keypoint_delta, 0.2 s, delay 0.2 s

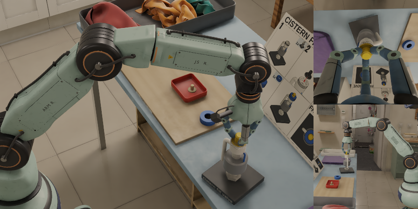R 214 941 841, 0 100 1, 4 -1 100, 20, tips 0 -18 146, 18 9 146, -14 8 147. Base. Camera 1131, -1 70 72, 100 1 0

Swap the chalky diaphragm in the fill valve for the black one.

R500498500500500449500500551t500471501i525515500m473516500
